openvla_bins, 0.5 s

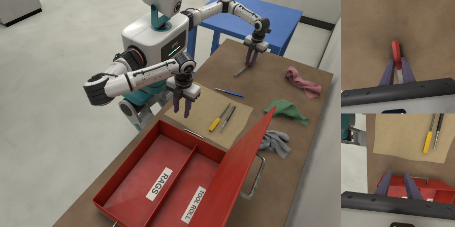R 47 -6 998, 0 65 76, 82 44 -37, 40. L 485 -306 1430, 0 64 77, 70 54 -46, 22. Base. Camera 904, 1 -65 -76

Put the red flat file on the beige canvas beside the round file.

128 128 128 128 128 128 80 127 106 98 128 127 127 0 128 128 128
